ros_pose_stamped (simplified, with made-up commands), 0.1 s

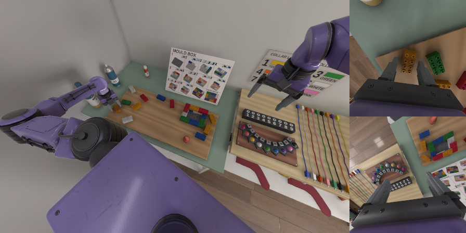R 538 -56 355, 0 0 -100, 0 100 0, 94. L 222 658 43, 0 0 -100, 97 -25 0, 52. Base. Head 38 59. Camera 104 42 704, 40 31 -86, 61 -79 0
right_pose: {position: {x: 0.5377, y: -0.0560, z: 0.3546}, orientation: {x: 0.001, y: 1.000, z: 0.000, w: 0.000}}
right_gripper: {position: 0.0940}
left_pose: {position: {x: 0.2221, y: 0.6584, z: 0.0433}, orientation: {x: 0.791, y: 0.612, z: -0.001, w: 0.002}}
left_gripper: {position: 0.0517}
base: {forward: 0.0000, left: 0.0000, turn_left: 0.000}
head: {pan: 0.662, tilt: 1.033}

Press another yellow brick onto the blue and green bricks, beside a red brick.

right_pose: {position: {x: 0.5377, y: -0.0561, z: 0.3546}, orientation: {x: 0.001, y: 1.000, z: 0.000, w: 0.000}}
left_pose: {position: {x: 0.2226, y: 0.6576, z: 0.0311}, orientation: {x: 0.791, y: 0.611, z: 0.000, w: 0.002}}
